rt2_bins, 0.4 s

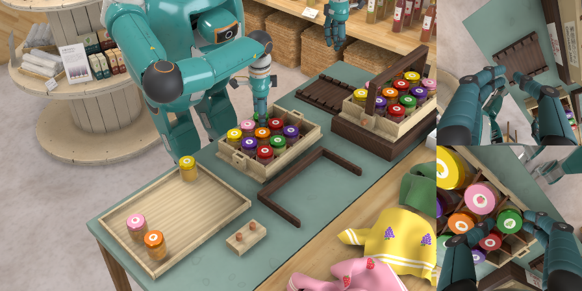R 344 -34 871, -2 3 -100, -74 67 3, 47, tips 0 -33 145, 12 32 146, -12 31 147. L 341 296 961, -1 0 -100, 87 -50 -1, 12, tips 0 15 146, 12 -14 147, -12 -14 146. Base. Camera 1131 -807 1711, -60 46 -65, 66 74 -8

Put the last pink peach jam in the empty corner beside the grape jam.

0 128 127 131 128 128 128 146 128 128 128 128 128 128 128 127 128 128 128 128 128 128 128 231 128 128 128 128 128 128 128 128 128 128 128 128
